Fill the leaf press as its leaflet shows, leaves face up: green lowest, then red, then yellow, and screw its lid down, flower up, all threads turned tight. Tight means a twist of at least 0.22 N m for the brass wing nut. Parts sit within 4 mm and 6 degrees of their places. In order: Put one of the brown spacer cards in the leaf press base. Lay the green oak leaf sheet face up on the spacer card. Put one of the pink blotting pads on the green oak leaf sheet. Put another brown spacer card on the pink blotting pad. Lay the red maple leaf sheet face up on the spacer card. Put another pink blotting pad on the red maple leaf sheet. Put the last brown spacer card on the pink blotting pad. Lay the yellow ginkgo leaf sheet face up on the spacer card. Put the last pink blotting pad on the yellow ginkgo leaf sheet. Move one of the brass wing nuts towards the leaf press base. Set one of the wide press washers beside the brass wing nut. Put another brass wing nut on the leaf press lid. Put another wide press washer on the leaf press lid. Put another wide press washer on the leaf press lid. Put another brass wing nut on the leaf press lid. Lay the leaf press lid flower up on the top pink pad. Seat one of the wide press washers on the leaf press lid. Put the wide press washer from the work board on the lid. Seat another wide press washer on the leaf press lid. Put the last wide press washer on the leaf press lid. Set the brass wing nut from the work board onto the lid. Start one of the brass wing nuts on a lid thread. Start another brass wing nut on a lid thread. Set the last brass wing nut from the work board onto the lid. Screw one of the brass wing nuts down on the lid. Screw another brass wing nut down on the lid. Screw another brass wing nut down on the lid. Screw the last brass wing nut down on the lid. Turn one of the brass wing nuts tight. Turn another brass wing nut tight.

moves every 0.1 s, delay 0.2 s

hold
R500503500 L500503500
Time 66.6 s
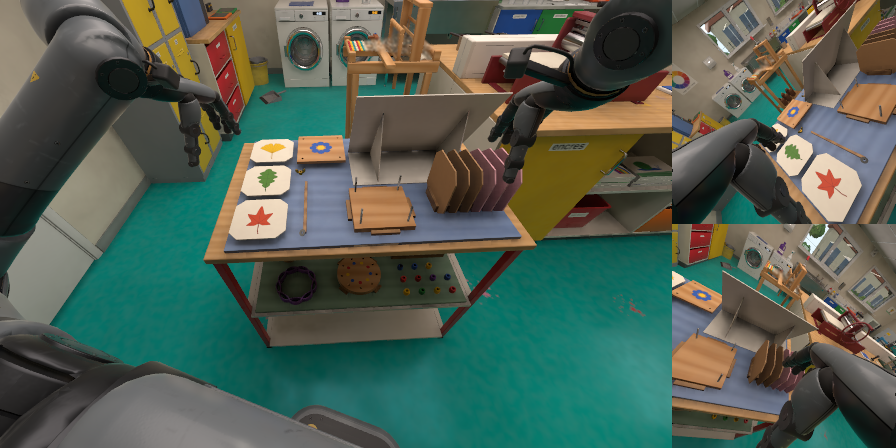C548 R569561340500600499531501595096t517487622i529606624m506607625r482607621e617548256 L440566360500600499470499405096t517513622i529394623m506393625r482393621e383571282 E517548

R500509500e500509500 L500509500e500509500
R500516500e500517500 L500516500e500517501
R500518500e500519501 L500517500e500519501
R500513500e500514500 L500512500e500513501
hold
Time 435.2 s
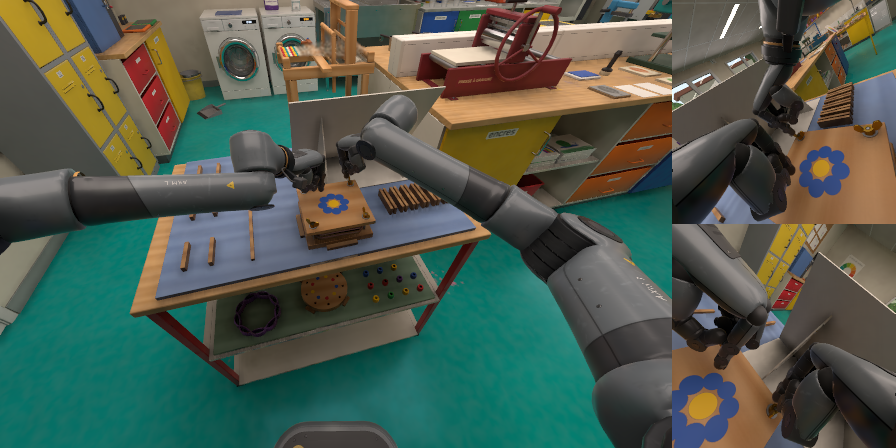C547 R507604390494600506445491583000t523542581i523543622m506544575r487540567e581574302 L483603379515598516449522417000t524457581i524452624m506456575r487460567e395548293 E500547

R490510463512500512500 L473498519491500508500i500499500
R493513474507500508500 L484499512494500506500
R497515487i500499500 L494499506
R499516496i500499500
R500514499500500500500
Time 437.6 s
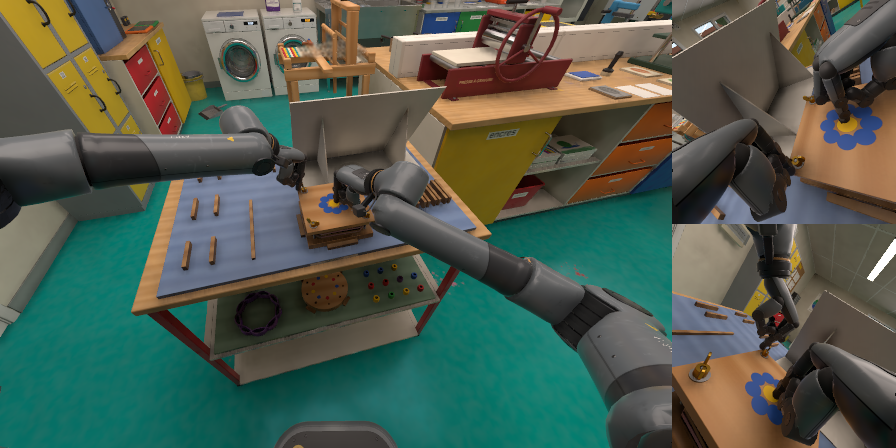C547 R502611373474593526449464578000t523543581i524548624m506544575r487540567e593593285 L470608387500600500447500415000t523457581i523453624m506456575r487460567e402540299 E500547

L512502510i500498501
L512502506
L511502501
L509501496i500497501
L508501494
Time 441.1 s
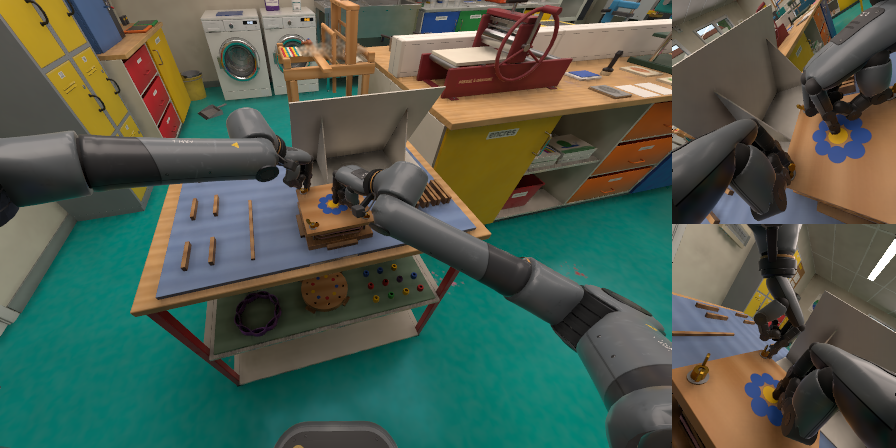C547 R501611372474593526448464577000t523543581i523547624m506544575r487540567e593593284 L474608383501600501447501415000t524456581i524444626m506456575r487460567e402540298 E500547

Ri500499500 Li498529487
Ri500499500 L497504497i498531486
R501519502 L503505499i497532485
L507505500i497532484
L505504499i498530484
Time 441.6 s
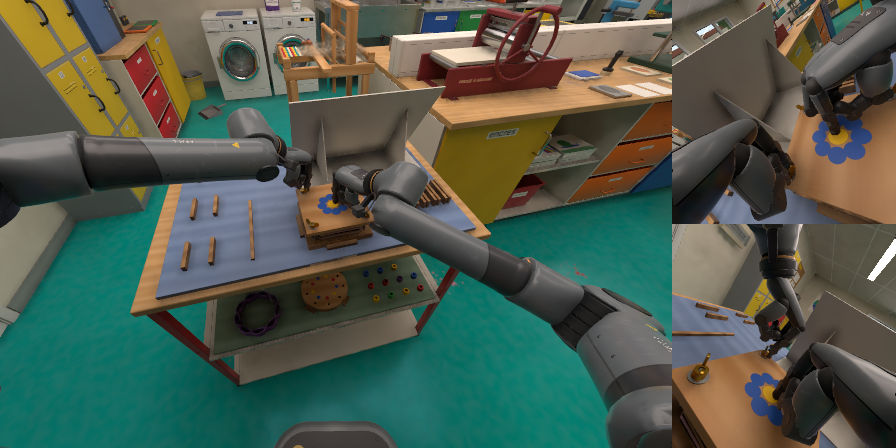C547 R501611372474593526448464577000t523543581i523547624m506544575r487540567e593593284 L475608384501600501447501415000t524456581i524447626m506456575r487460567e402540298 E500547

R502519501i500501500 L500502496i498526485
L488501492
Ri500502501 L481501490
Ri500501500 L484502493
hold
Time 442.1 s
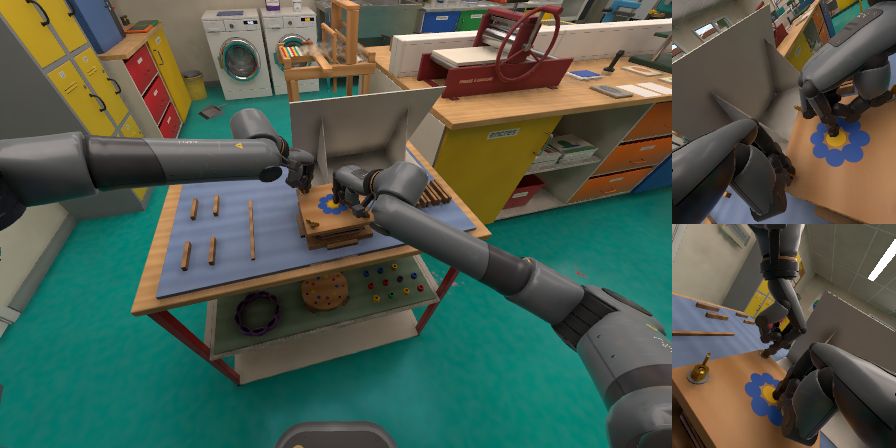C547 R501611372474593526448464578000t523543581i523546623m506544575r487540567e593593284 L475608383501600500447501415000t523457581i523454624m506456575r487460567e402540298 E500547

Ri500501500
R501518502i500499500 L488504500
R501518502 L487504501
L484504503
Ri500499500 L481504505
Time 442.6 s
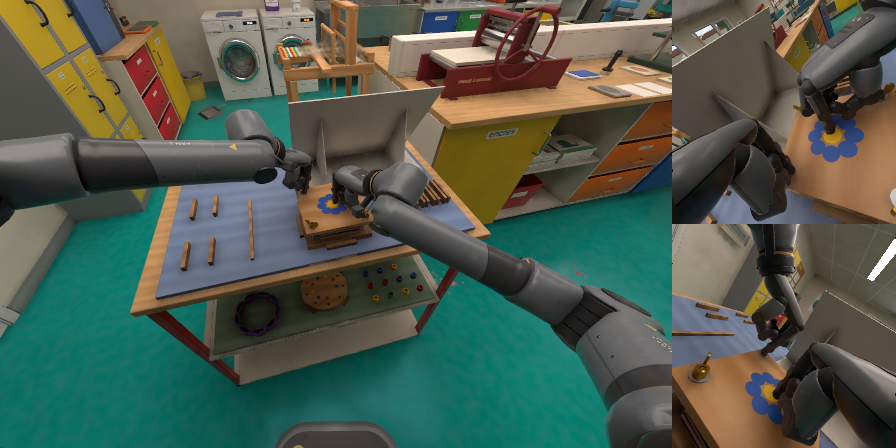C547 R500611372473593526448464577000t523543581i524548624m506544575r487540567e592593284 L474608382501600501446501416000t524457581i524452624m506456575r487460567e400540297 E500547

hold
R500518503i500498499
L481504504
Ri500497499 Li498526484
R500518503i500497499 L484505504
L490505503
R500518503 L496503502
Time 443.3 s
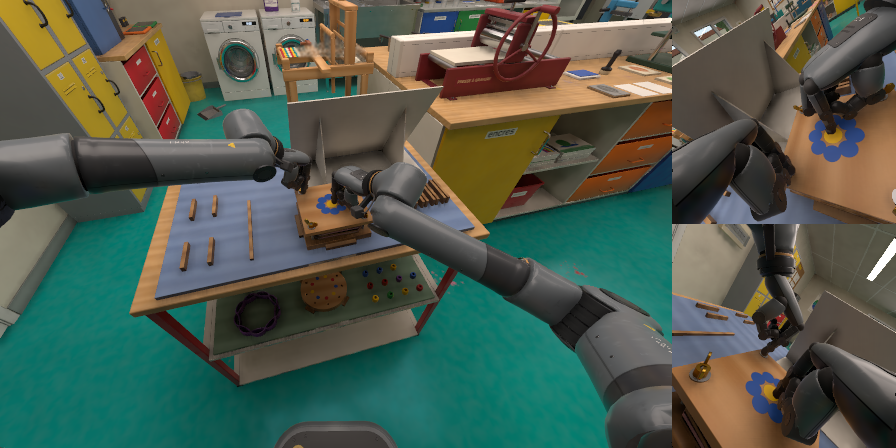C547 R500611372473593526448463577000t523543581i524549624m506544575r487540567e592593285 L473608382502600500446501416000t524457581i524452624m506456575r487460567e399540297 E500547

L498497501
Ri500498499 L500490497i498523486e500490498
Ri500500499 L500485487
R501518501 L504487476i500504498
R501518501 L507495466i500495503
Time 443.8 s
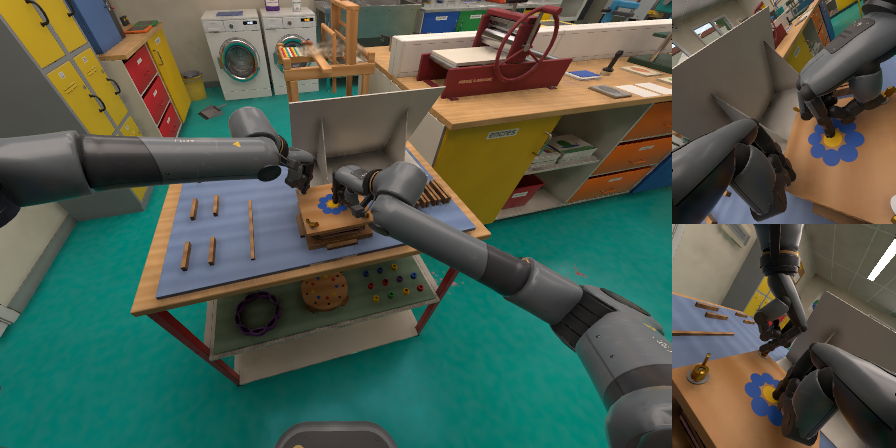C547 R501611373474593526448464578000t523543581i523546623m506544575r487540567e593593285 L475606382500600500447500415000t523458581i522465618m506456575r487460567e401539298 E500547

R501518501i500501500 L509501458i501493504
R501518501 L509503454i501494503
Ri500502500 L507504457i500496502e488497487
Ri500502500 L505508467499501500500i500497501
Ri500503500 L504512479
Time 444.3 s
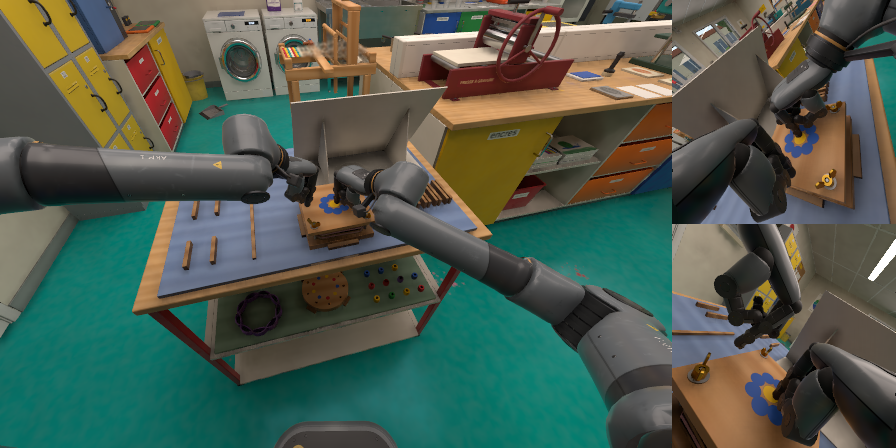C547 R502611373474593526448464578000t523543581i523547624m506544575r487540567e594593285 L480602362500600500447501415000t523457581i523456623m506456575r487460567e394536291 E500547

L502516491499500500500
Ri500503501 L499516501
Ri500503501 L493511507
R500518502i500504501 L489505511
L491502515
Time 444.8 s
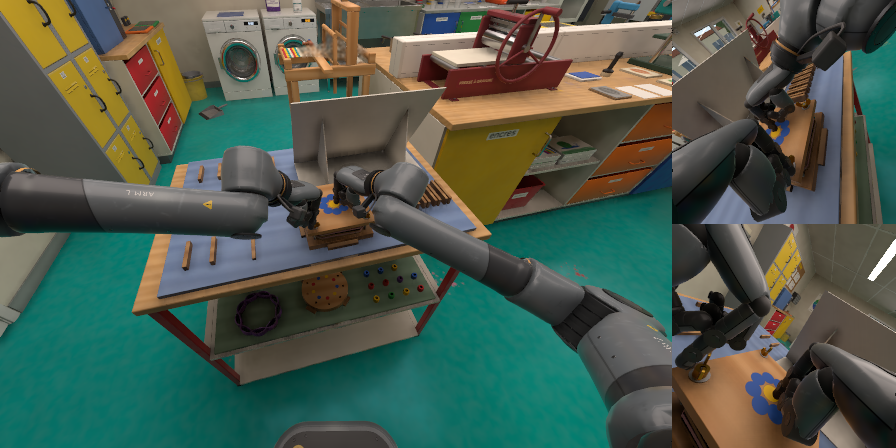C547 R502611373474593526448464578000t523543581i524548624m506544575r487540567e593593285 L481608351500600500447500415000t523457581i523453624m506456575r487460567e391538288 E500547

L497502517
Ri500504501 L503502517
L507502516
Ri500505501 L510502511
L510502506i500497501
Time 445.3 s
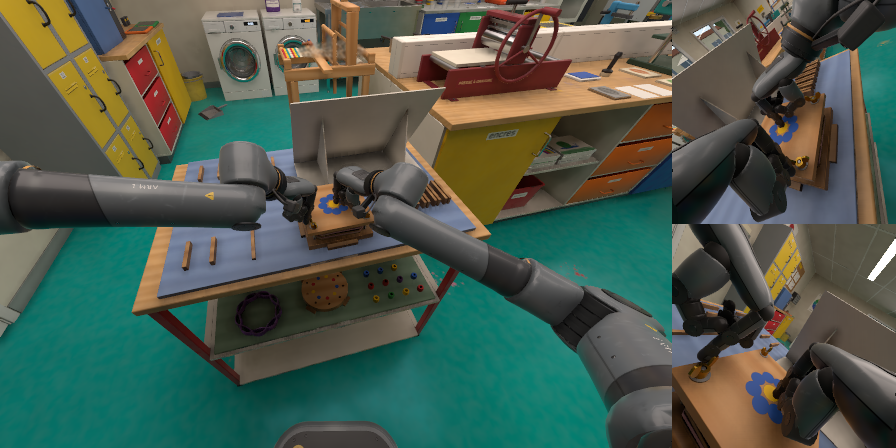C547 R502611373474593526448464578000t523543581i524548624m506544575r487540567e593593285 L478609357500600500447500415000t523457581i523454623m506456575r487460567e392539289 E500547

L510502501
Ri501506501 L508502500
hold
Ri501507502
L501502502
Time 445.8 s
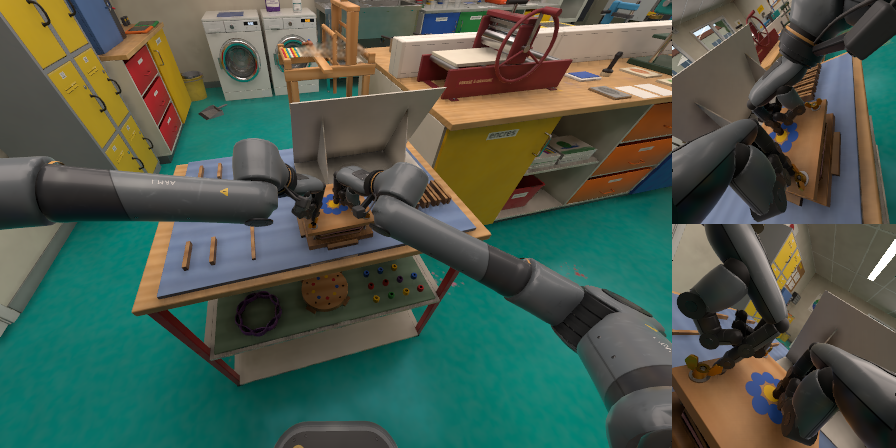C547 R502611373474593526448464578000t523543581i524548624m506544575r487540567e593593285 L483609358500600500447500415000t523457581i523453624m506456575r487460567e395540293 E500547

Li500498501e501495500
hold
Ri501508502
R500518503 L501502500
L503501495
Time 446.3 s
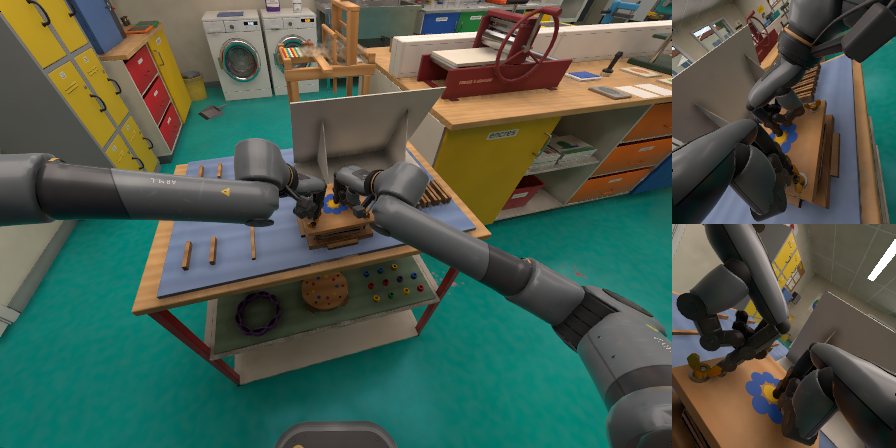C547 R502611373474593526448464578000t523543581i524548624m506544575r487540567e593593285 L483609358500600500447500415000t524457581i524453624m506456575r487460567e395538293 E500547

L505501491
hold
Ri501509502 L502502498i500501500
hold
Li500503499
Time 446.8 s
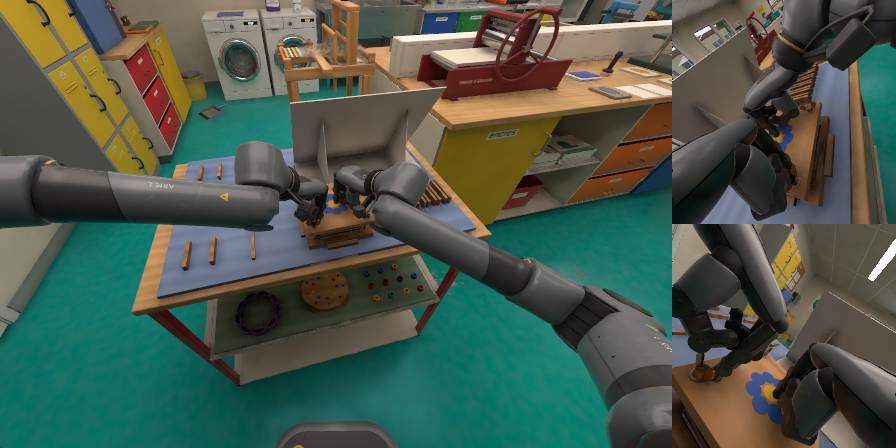C547 R502611372474593526448464578000t523543581i524548624m506544575r487540567e594593285 L484608356500600501447500415000t524456581i524449625m506456575r487460567e395538292 E500547

Ri501510502 L501503498i500505498
L501503494i500506498
L500503491
L500503492
Ri501511502 Li499508497
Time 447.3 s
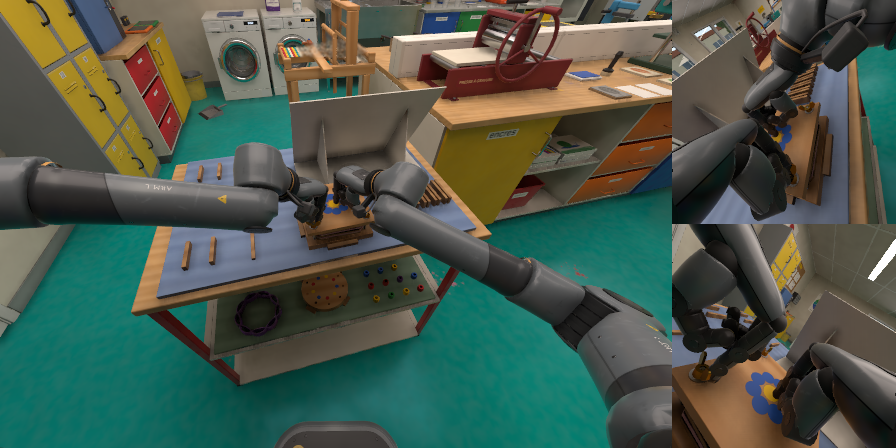C547 R501611372474593526448464578000t523543581i524548624m506544575r487540567e593593284 L484608354500600501447501415000t524456581i524448625m506456575r487460567e394538292 E500547

hold
hold
Li499511496
Ri501512503 L499504496i499512496
L497504493i499513495
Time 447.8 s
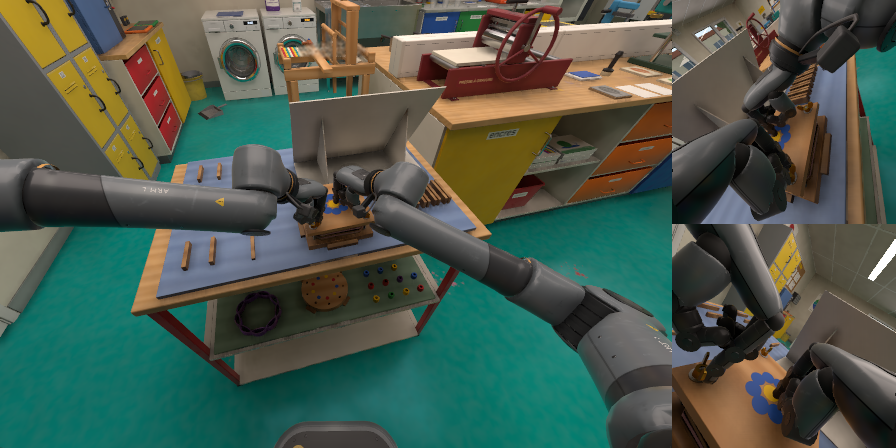C547 R501611372474593526448464578000t523543581i524548624m506544575r487540567e593593284 L484608353500600501447501415000t524456581i524447626m506456575r487460567e393538291 E500547

L496504492
Li498518493
Li498522491
Li498524491
Li498525490
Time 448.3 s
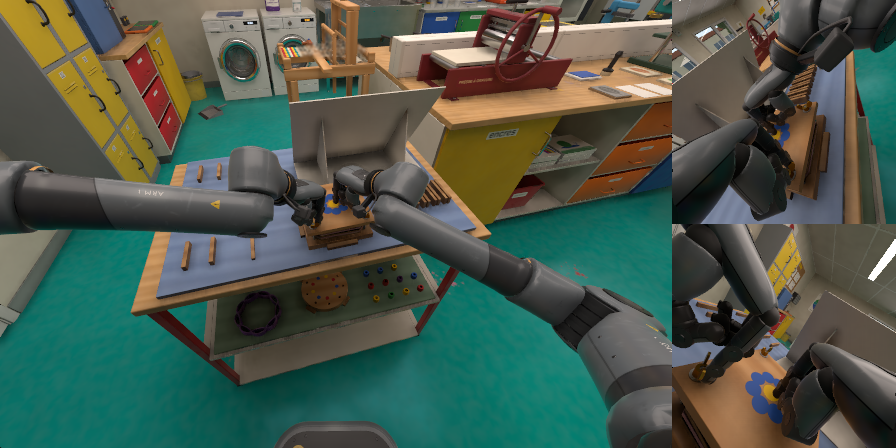C547 R501611372474593526448464578000t523543581i524549624m506544575r487540567e593593284 L483608352500600501447501415000t524456581i524442627m506456575r487460567e392538290 E500547

L499504497i498525490
L503504500i498525489
L507504503i498526489
L506503502i498522490
L501502498i498521489
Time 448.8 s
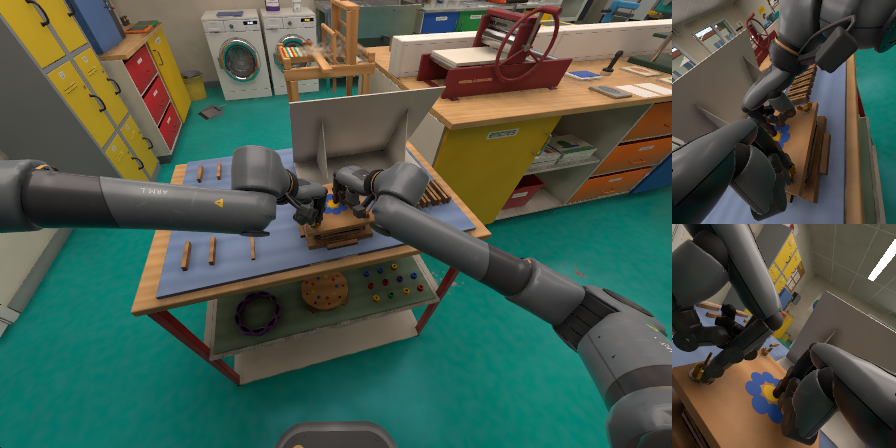C547 R501611372474593526448464578000t523543581i524549624m506544575r487540567e593593284 L484608353500600501447501415000t524456581i524449625m506456575r487460567e393539291 E500547

L492501491
L484501486
L486502489499500500500
L490504494i498527487
Li497531486
